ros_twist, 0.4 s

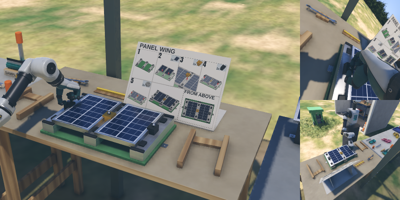R 555 -403 72, -1 -1 -100, 97 -23 -1, 8, tips 18 30 106, 18 64 108, 6 43 72, -10 41 62, -22 40 56. Base. Camera -516 -1292 811, 80 39 -47, 44 -90 2

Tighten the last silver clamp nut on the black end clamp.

twist: {linear: {x: 0.003, y: 0.000, z: -0.002}, angular: {x: 0.02, y: 0.00, z: 1.91}}
gripper: {position: 0.008}
thumb: {thumb_x: 0.000, thumb_y: 0.003, thumb_z: 0.002}
index: {index_x: 0.000, index_y: -0.004, index_z: 0.000}
middle: {middle_x: 0.000, middle_y: 0.000, middle_z: 0.000}
ring: {ring_x: 0.001, ring_y: -0.002, ring_z: 0.006}
little: {little_x: 0.000, little_y: 0.000, little_z: 0.003}
cmd_vel: {linear: {x: 0.000, y: 0.000}, angular: {z: 0.000}}
